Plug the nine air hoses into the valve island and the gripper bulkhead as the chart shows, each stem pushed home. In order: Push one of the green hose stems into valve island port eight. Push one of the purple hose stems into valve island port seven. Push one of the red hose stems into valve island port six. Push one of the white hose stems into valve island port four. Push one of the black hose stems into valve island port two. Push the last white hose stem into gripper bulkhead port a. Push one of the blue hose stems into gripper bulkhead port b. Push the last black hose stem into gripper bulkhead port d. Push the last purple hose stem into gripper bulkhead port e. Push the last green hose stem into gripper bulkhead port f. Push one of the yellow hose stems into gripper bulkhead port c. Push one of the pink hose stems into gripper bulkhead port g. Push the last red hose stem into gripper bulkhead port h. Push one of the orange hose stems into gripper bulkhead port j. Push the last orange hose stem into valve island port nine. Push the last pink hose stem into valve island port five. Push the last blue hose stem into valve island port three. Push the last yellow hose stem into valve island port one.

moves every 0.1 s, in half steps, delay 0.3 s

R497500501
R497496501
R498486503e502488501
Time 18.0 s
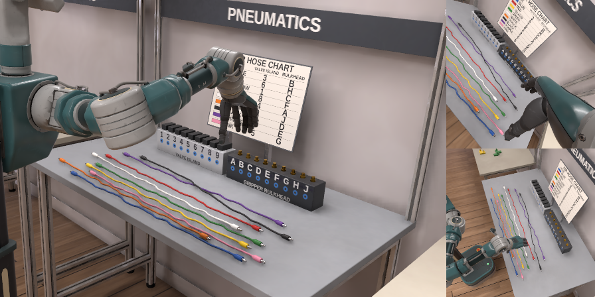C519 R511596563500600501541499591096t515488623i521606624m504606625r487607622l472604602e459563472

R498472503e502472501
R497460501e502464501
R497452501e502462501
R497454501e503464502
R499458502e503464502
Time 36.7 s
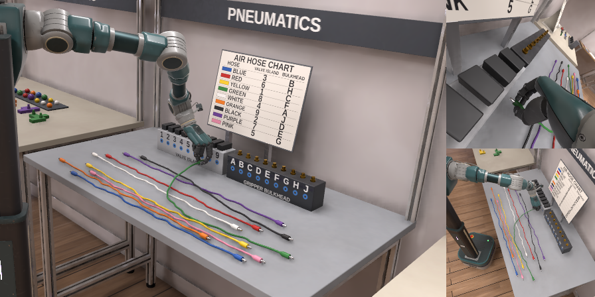C519 R487665697496600505583506445009t516536623i523561625m506559624r490542556l478542551e461558647

R508498507
R506498506
hold
hold
hold
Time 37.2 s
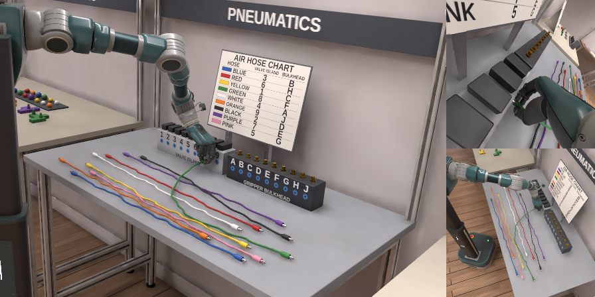C519 R490666700497600507583506444009t516536623i523561625m506559624r490542556l478542551e460560649

hold
hold
R499498497
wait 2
R503498506504512497500t501518493i499491497m500489495r500501500
R507498516507522495500t502520493
R507498516506516497500t503520492m499488495
hold
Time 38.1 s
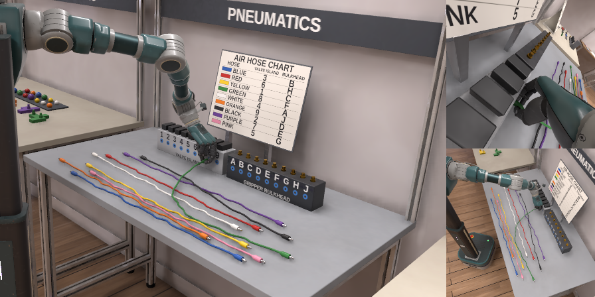C519 R491666700498600507582506443009t515536623i523561625m506559624r490542556l478542551e460561649

Rt506520492
R502498505501500498500i500491497
hold
hold
R503498499498496503500t505516495i499494498m500491496
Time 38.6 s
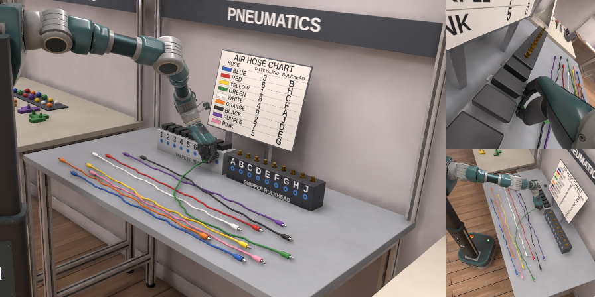C519 R492666702500600510576506436008t513536623i522560624m506559625r490543556l478542551e459563651

R501500494494494506500t502505499i500498500m500497499
R497500489493502505500t499500500i500501500m500501500
R490502485493510505500t499499499i500502500m500502500
R489502487494510506500t499500499
hold
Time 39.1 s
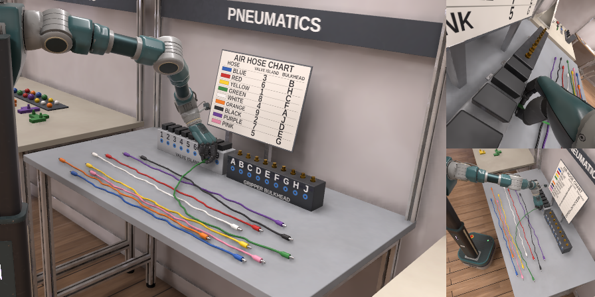C519 R492666701498600507577506437010t514535624i523560625m506559625r490543556l478542551e459563651

Ri500499500
Ri500498500
Rt499502500
hold
Rt502497501i501498501m500497501r500497510l501497509
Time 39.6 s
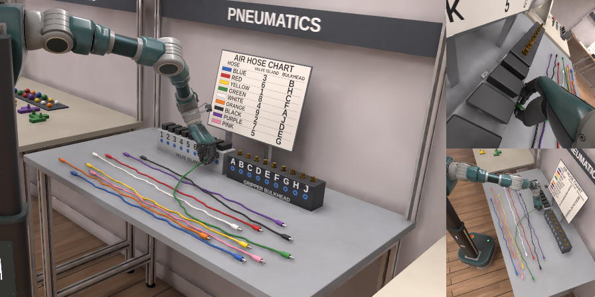C519 R490666700495600504573507432012t513534623i523561625m506561625r490543556l478542551e458564651

hold
Ri501496500m500496500
Ri500494500m500495500
Ri500499500m500495500
Rm500495500
Rt501508498i499494498m500497498l500500499
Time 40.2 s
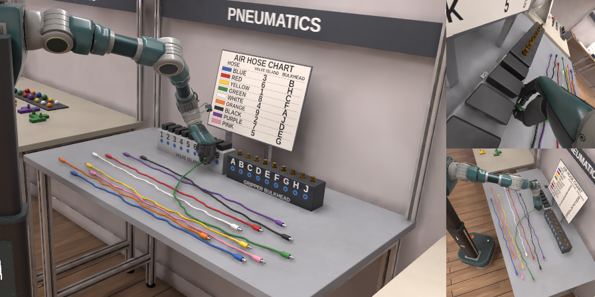C519 R491666699495600504573506432012t515531624i524558626m506558625r490540566l479539560e458563651

Rt502524492i497487495m499491494r500501498l500500498
Rt503530488i497484494m499488492r500500497l501500497
Ri496484494m499487493r500500497
Rt504528488i496483493r500500497l501501497
R498498499t504532486i495481492m500485492r500500497
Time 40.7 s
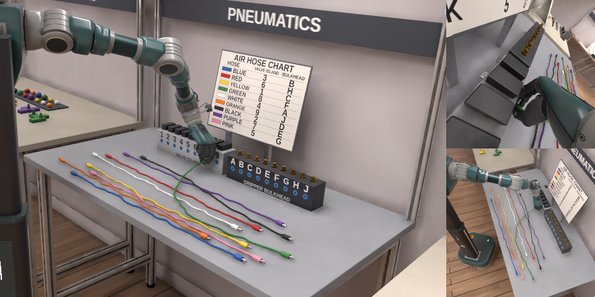C519 R491666699495600504573506432008t515532624i524556626m506554625r490540566l479539559e458564651

R501498503500504500500t505533485i496480491m501484491r500500497l500500498
R503498511501506498500i498479491r500500497l500500498
R505496519501508498500t506536483i498478490m501482490l500500498
R508496532503508499500t506539480i491478490m500480488r500501497l500501498
R509496533503506499500t507539480l500501498
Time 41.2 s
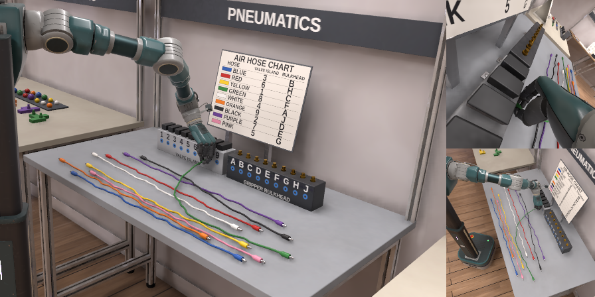C519 R491666700495600504573506431006t514534624i521556626m504553625r490540561l479540555e458564652

Ri493476489m499478487
Rr499501499l500501499
R507498524505500498500
hold
Rt509538480i493475488r500501499
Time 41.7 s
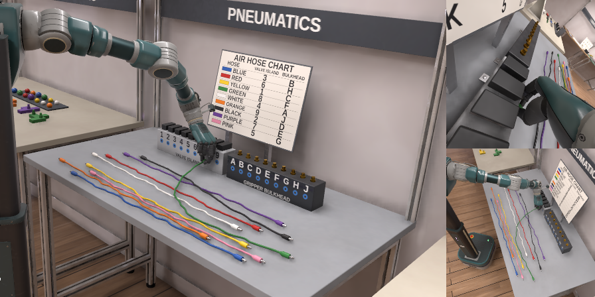C519 R491666701495600502568505427006t511536623i524556627m505556626r490541557l479541552e455568655

R506496526
R507494529
R507494529507500499500
hold
hold
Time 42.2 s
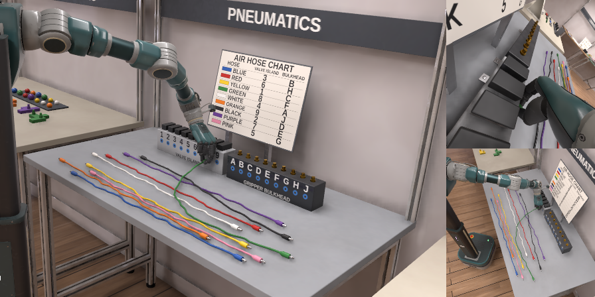C519 R491666701495600502567505426005t510536623i525556627m506556627r490542556l478541551e455568656

R507492529
R508492532
hold
hold
R504496509506490497500t510536482i494477490m499477487r500501500
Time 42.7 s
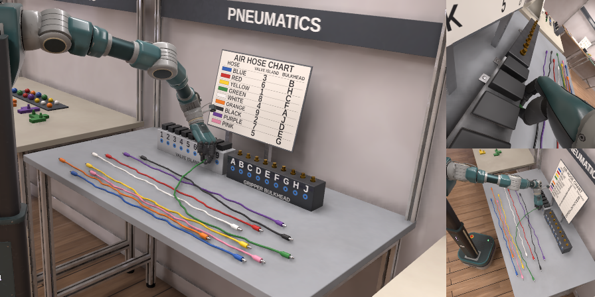C519 R491666701495600502567505426005t510536623i525556627m506557627r490542556l478541551e454568656

R502500492506480497500t509528488i495481492m499482490r500500501l500500501
R500500491505484498500t506510497i498495497m500495496r500499503l501498505
R498500495t504497500i500505498m501505498r500498508
R493500496t504496501i500507499m501507499r500499505l501498506
R490498497t504496501i499506499m501507500
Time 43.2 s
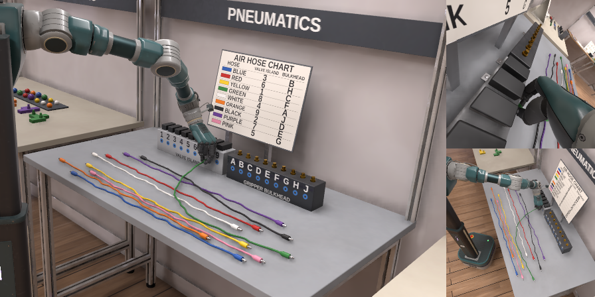C519 R491666700495600504573506432006t511535624i525557627m505556626r490542557l478541552e457566653

Rt502497501i499503500r500500502l500500502
R496496495t500499500i499500500m500501500l500500501
Rt499500500m500499500r500500502l500500501
Ri500499500r500500502
hold
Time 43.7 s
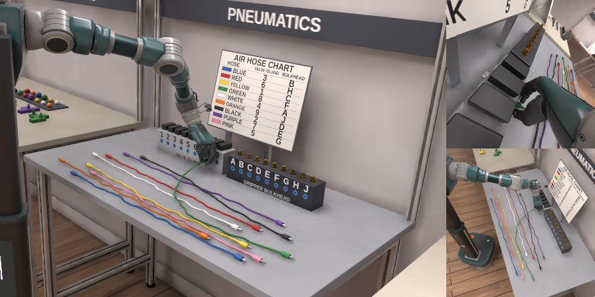C519 R490666700496600505573506432019t516530625i524564625m507564625r490541564l479539559e458564651

hold
Rt500505500i500494500m500495500
hold
Rt500505500i500494500m500495500
Rt500500499i500499500m500495500
Rm500495500
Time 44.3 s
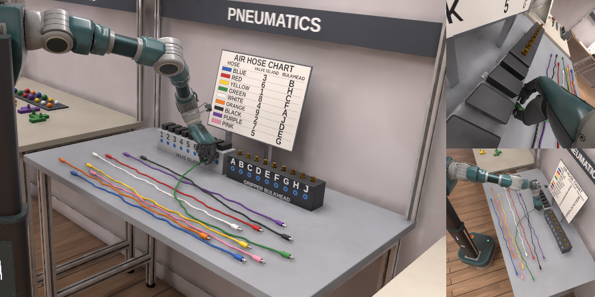C519 R491666700496600505573506432013t515532625i524560626m507561625r490541566l479539559e458563651

Rt500503499i500497499m500499499
Rt502519495i499490497m499494497r500500499l500500499
Rt504533487i497484494m498488493r500500497l501500497
Rt505541479i495479490m498482489
Ri495478490r500500497l501501497
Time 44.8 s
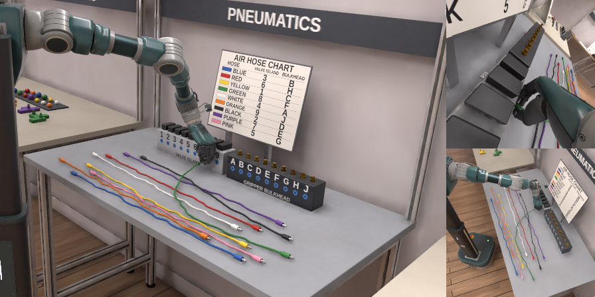C519 R491666700496600505573506432010t515532624i524558626m507556625r490541566l479539559e458563651

Rm499482489r500500497l501500497
R500498500500500500500t506540479m498481490l500500498
R503496504500504500500r500500497l500500498
R505496512500506500500
R509494521500508500500i497477490m498480489r500501497l500501498
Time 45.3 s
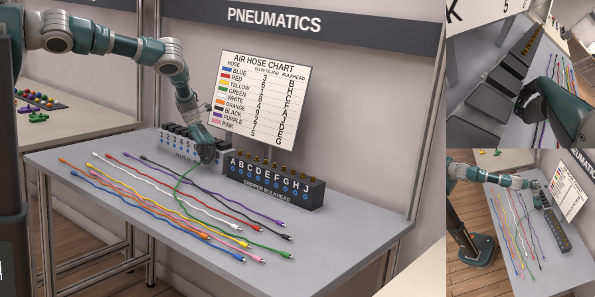C519 R491666700496600505573506432006t515535624i523557626m507556625r490541561l479539555e458563651

R511494529503510499500
R510494531504510497500
Ri497476489r499501498l500501499
R507496520
hold
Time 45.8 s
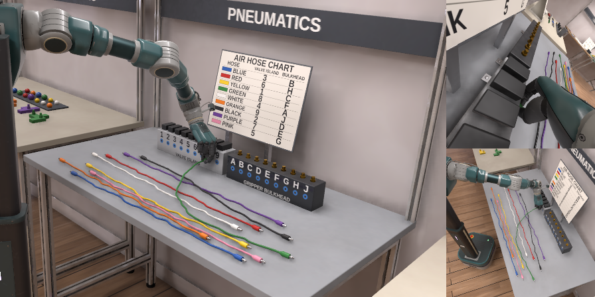C519 R492666702495600504568506427006t512536624i522558626m506557626r490541558l479540552e456567654

hold
R506498506504490500500
R504500493504482500500
R500500488503486499500
R494498490
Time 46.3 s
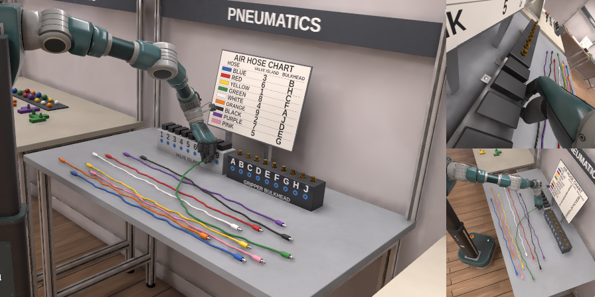C519 R492666702495600503568505426006t512537624i523558626m505557626r490542556l478541551e455568655

R493498492501498498500
hold
hold
R497498496t505539480r500501500l500501499
R499498497t503528488i497485494m499489493r500500501l500500501
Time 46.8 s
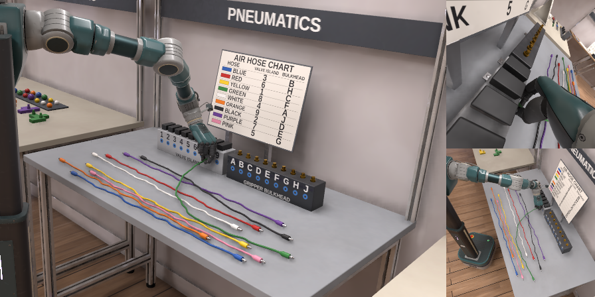C519 R491666701495600505573506432006t515536624i524558626m506556626r490542556l478541551e458564652

Rt501503498i499503498m500505498r500499503l501498505
R497496494t500485500i500511499m500514499r500498508l501498505
R493484487t500482500i500513499m501517500r500499505l501499506
R487468482t500483500i500514500m501514501
R476456473500496500500t500493500i500507500m500506501r500500502l500499502
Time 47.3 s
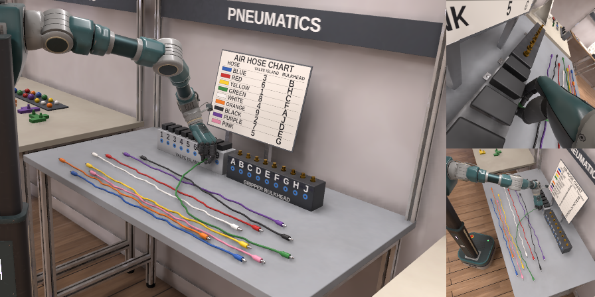C519 R491666701495600505573507432009t515535624i524560626m506559624r490541559l479540554e458564652

R463448463500488500500t500499500l500500502
R449450456500480500500t500502500r500500502l500500501
R438456456500474500500r500500502
R428470478498464499500t500501500
R420486508498456499500
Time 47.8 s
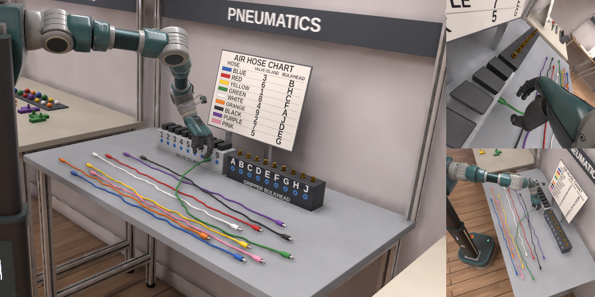C519 R487657695496600504576506435041t515518624i524574625m506574626r490540564l479539559e463554645

R414500535498452499500
R412508552498450499500
R411508558500450500500
R410508555500452500500
R411508553501452498500e481534538
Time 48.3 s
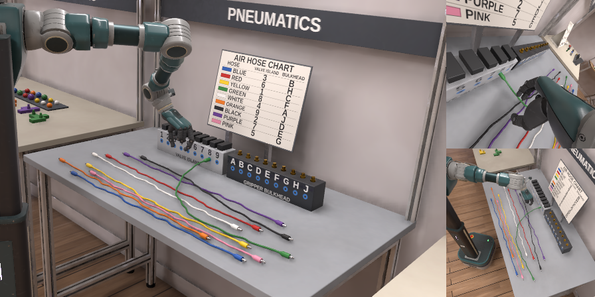C519 R465651695496600502596504471040t515520624i524574625m506574626r490540566l478539560e465548640

R411508553501450498500
R410508555501450498500
R411510553501452498500
R411508553503452499500
R413508553503450499500
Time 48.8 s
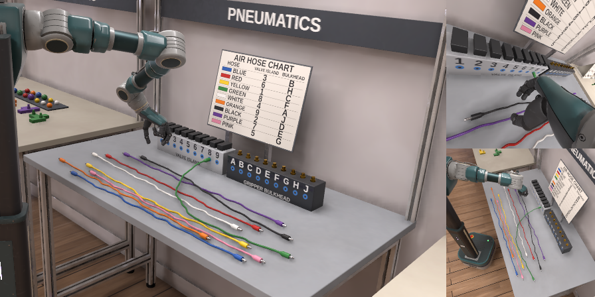C519 R441653710497600500598503517040t515520624i524574625m506574626r490540566l478539560e460558649

R417512550503448499500
R425516545503448499500
R446530532503462499500
R468544516500478500500
R486548504500488500500
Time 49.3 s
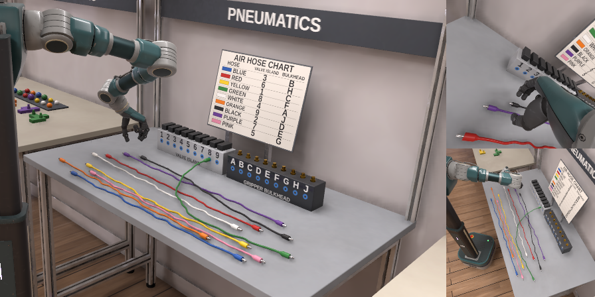C519 R417656725499600500580501561040t515520624i524574625m506574626r490540566l478539560e453567659

R496540500502490501500e489514508
R500524496
R499506497
hold
hold
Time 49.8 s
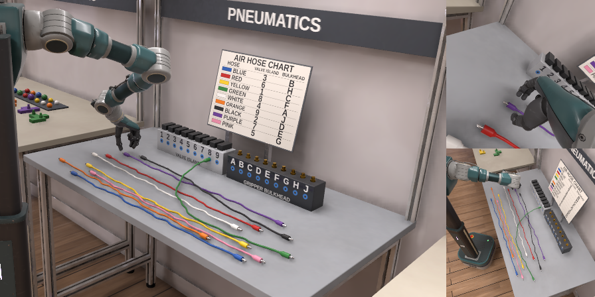C519 R411667729499600500567501574040t515520624i524574625m506574626r490540566l478539560e448574663

R498508499501500498500t500502500i500498500m500497500
R498520499t500504500i500495500m500494500
R498526499t500504500
R499524497t500504500i500495500m500494500
R499518497t500504500i500495500m500494500
R501512498t500504500i500495500m500494500
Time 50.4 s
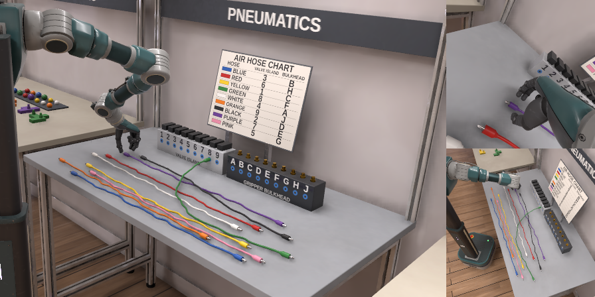C519 R411670729499600501567500574035t515521624i524572625m506571626r490540566l478539560e447575663

R499506497t500504500i500495500m500494499
R497502496t500504500i500495500m500494500
Rt500504500i500495500m500495500
Rt500505500i500495500m500495500
Rt500505500i500495500m500495500
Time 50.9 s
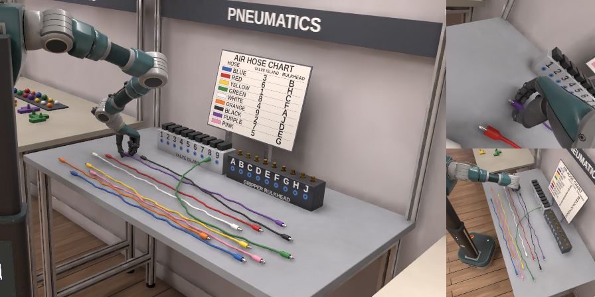C519 R411674729499600501567500574022t515527624i524564625m506562625r490540566l478539560e445577664

R501504498501500498500t500506500i500495500m500495500
Rt500502500i500495500m500500499
Ri500495500
Rt501508498i499499499m500497498
Rt501515496i499497498m500493498r500500498l500500498
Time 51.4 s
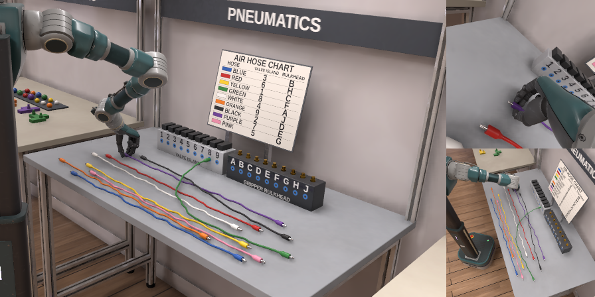C519 R411674729499600501567500574012t515529625i524556626m506555626r490540566l478539560e445577664

R499502497t502521494i498494497m500491497r500500497l501500497
R499496497t502521494i498492497r500500497
R500484496m499491496r500500497l501501497
R504470493t502519494r500500497
R510458487500504500500m499490495r500500497l500500498
